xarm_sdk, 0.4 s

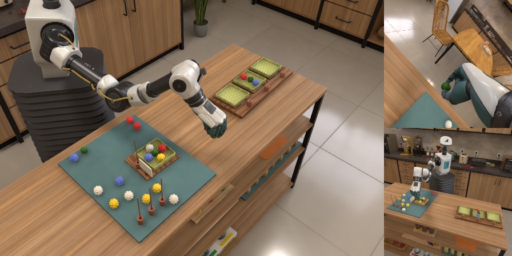R 570 -618 222, 0 0 -100, 81 -59 0, 8, tips 15 32 124, 15 65 125, 7 45 65, -10 42 58, -22 41 52. Base. Camera 363 -1445 1095, 11 70 -71, 99 -16 0
arm.set_servo_cartesian([570.2, -617.6, 222.3, -179.8, 0.0, 53.9])
arm.set_gripper_position(71)
arm.move_thumb(15.2, 31.8, 124.0)
arm.move_index(15.1, 65.0, 124.7)
arm.move_middle(6.7, 44.6, 64.8)
arm.move_ring(-9.8, 42.0, 57.6)
arm.move_little(-21.8, 41.4, 52.3)
base.move(0.0, 0.0, 0.0)

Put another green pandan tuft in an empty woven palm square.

arm.set_servo_cartesian([571.0, -617.2, 222.2, -179.9, 0.0, 53.9])
arm.set_gripper_position(0)
arm.move_thumb(15.4, 36.7, 122.2)
arm.move_index(15.7, 60.0, 123.6)
arm.move_middle(6.6, 44.8, 64.8)
arm.move_ring(-9.9, 42.2, 57.3)
arm.move_little(-21.0, 40.6, 53.0)
base.move(77.2, 69.1, 10.0)
